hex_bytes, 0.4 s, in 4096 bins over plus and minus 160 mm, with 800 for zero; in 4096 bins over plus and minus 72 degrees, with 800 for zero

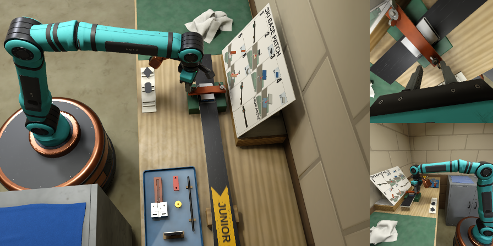R 19 1131 748, 0 100 0, -37 0 -93, 44. Base. Camera 1247, 0 89 45, 100 0 0

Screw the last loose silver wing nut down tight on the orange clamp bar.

89F88E8067FD8027F798C800800800
